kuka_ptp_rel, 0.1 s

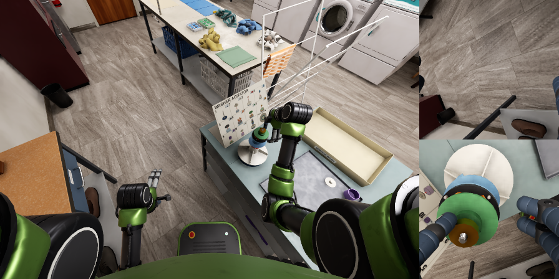R joints 13 12 119 14 -92 163, 539 -303 272, 0 0 -100, -99 -15 0, 60, tips 0 -41 146, 12 35 146, -12 36 146. L joints 2 -36 144 0 -108 -2, 316 224 193, 64 -1 -77, -77 1 -64, 126, tips 0 75 145, 12 -74 147, -12 -74 147. Torso joints 702. Base. Camera 102 -3 915, 54 -2 -84, -3 -100 0

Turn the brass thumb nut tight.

R: PTP_REL {A1 0.09, A2 -0.78, A3 1.07, A4 0.06, A5 -0.29, A6 0.01}
R: GRIP(55.3)
R: SET_thumb({thumb_x 0.0, thumb_y 1.1, thumb_z 0.0})
